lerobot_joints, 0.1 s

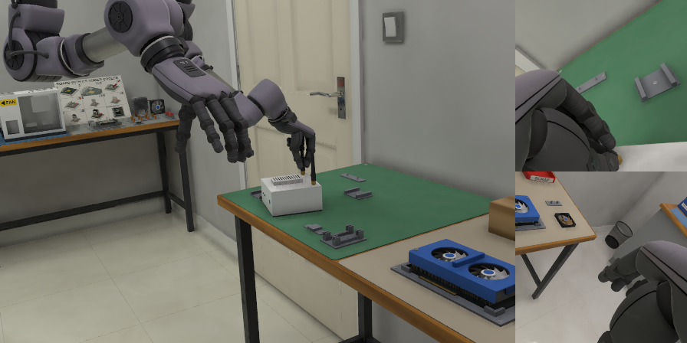R joints -14 8 119 5 -68 4, 400 -300 303, 0 0 -100, 100 0 0, 96, tips 15 -12 123, 26 105 124, 5 106 125, -16 106 122, -40 102 103. L joints -28 -2 82 -49 -52 101, 210 343 103, -1 0 -100, -31 -95 0, 4, tips 16 -36 124, 21 -54 125, 5 -55 125, -11 -40 61, -27 -38 56. Torso joints 764. Base. Camera 885 -922 475, -53 81 -26, 85 53 -7
{"right_j1.pos": -14.1, "right_j2.pos": 7.8, "right_j3.pos": 119.0, "right_j4.pos": 5.4, "right_j5.pos": -67.7, "right_j6.pos": 4.0, "right_grip.pos": 100, "right_thumb_x.pos": 15.0, "right_thumb_y.pos": -12.1, "right_thumb_z.pos": 123.1, "right_index_x.pos": 25.9, "right_index_y.pos": 105.4, "right_index_z.pos": 124.4, "right_middle_x.pos": 5.0, "right_middle_y.pos": 106.3, "right_middle_z.pos": 125.3, "right_ring_x.pos": -16.1, "right_ring_y.pos": 106.2, "right_ring_z.pos": 121.7, "right_little_x.pos": -39.7, "right_little_y.pos": 102.0, "right_little_z.pos": 103.2, "left_j1.pos": -28.1, "left_j2.pos": -2.4, "left_j3.pos": 82.1, "left_j4.pos": -49.3, "left_j5.pos": -52.0, "left_j6.pos": 101.2, "left_grip.pos": 4, "left_thumb_x.pos": 15.5, "left_thumb_y.pos": -35.8, "left_thumb_z.pos": 124.2, "left_index_x.pos": 21.1, "left_index_y.pos": -54.4, "left_index_z.pos": 125.2, "left_middle_x.pos": 5.0, "left_middle_y.pos": -54.9, "left_middle_z.pos": 125.1, "left_ring_x.pos": -11.4, "left_ring_y.pos": -40.0, "left_ring_z.pos": 61.1, "left_little_x.pos": -27.1, "left_little_y.pos": -37.5, "left_little_z.pos": 56.1, "t1.pos": 764.0, "forward.pos": 0.0, "left.pos": 0.0, "turn_left.pos": 0.0}

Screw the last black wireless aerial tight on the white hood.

{"right_j1.pos": -14.1, "right_j2.pos": 7.9, "right_j3.pos": 119.0, "right_j4.pos": 5.4, "right_j5.pos": -67.7, "right_j6.pos": 4.1, "right_grip.pos": 100, "right_thumb_x.pos": 15.0, "right_thumb_y.pos": -12.0, "right_thumb_z.pos": 123.1, "right_index_x.pos": 25.9, "right_index_y.pos": 105.4, "right_index_z.pos": 124.4, "right_middle_x.pos": 5.0, "right_middle_y.pos": 106.3, "right_middle_z.pos": 125.3, "right_ring_x.pos": -16.1, "right_ring_y.pos": 106.2, "right_ring_z.pos": 121.8, "right_little_x.pos": -39.7, "right_little_y.pos": 102.0, "right_little_z.pos": 103.2, "left_j1.pos": -33.6, "left_j2.pos": 2.5, "left_j3.pos": 84.1, "left_j4.pos": -47.3, "left_j5.pos": -32.0, "left_j6.pos": 81.9, "left_grip.pos": 0, "left_thumb_x.pos": 16.0, "left_thumb_y.pos": -50.1, "left_thumb_z.pos": 119.4, "left_index_x.pos": 20.1, "left_index_y.pos": -46.2, "left_index_z.pos": 122.2, "left_middle_x.pos": 5.0, "left_middle_y.pos": -47.5, "left_middle_z.pos": 121.9, "left_ring_x.pos": -11.4, "left_ring_y.pos": -40.0, "left_ring_z.pos": 59.1, "left_little_x.pos": -27.1, "left_little_y.pos": -37.5, "left_little_z.pos": 54.5, "t1.pos": 764.0, "forward.pos": 0.0, "left.pos": 0.0, "turn_left.pos": 0.0}
